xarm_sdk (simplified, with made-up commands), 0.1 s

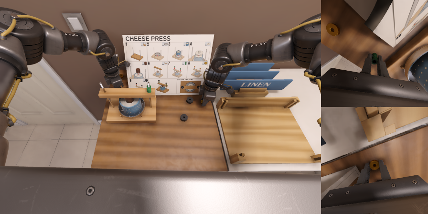R 541 -220 14, 0 -1 -100, -100 9 0, 27. L 599 241 28, 0 0 -100, -87 -50 0, 16. Base. Camera 119 2 641, 52 1 -85, 2 -100 0
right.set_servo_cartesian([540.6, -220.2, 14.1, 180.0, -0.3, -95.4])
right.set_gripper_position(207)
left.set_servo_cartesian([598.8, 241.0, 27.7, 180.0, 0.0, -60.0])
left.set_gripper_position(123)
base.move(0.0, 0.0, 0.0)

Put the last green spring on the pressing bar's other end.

right.set_servo_cartesian([540.5, -220.2, 14.0, 180.0, -0.3, -95.4])
right.set_gripper_position(141)
left.set_servo_cartesian([598.0, 240.9, 35.5, 180.0, -0.1, -60.0])
left.set_gripper_position(71)
base.move(-0.1, 0.0, 0.0)
